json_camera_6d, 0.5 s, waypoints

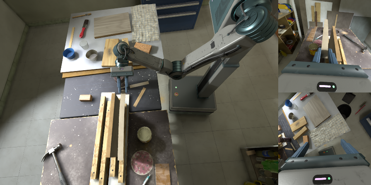R 131 -802 907, -35 42 84, 36 -76 54, 110. L -82 -10 739, 4 100 2, -100 4 7, 24. Camera 959, -8 -39 -92
{"right": {"position": [0.131, -0.802, 0.907], "rotation": [-0.862, -0.494, -0.117, 0.364, -0.761, 0.537], "gripper": 0.110}, "left": {"position": [-0.082, -0.010, 0.739], "rotation": [-0.073, 0.025, -0.997, -0.996, 0.041, 0.074], "gripper": 0.024}}

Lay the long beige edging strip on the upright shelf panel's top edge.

{"right": {"position": [0.132, -0.802, 0.907], "rotation": [-0.862, -0.494, -0.117, 0.363, -0.762, 0.537], "gripper": 0.110}, "left": {"position": [-0.124, -0.012, 0.749], "rotation": [-0.073, 0.026, -0.997, -0.997, 0.034, 0.074], "gripper": 0.021}}
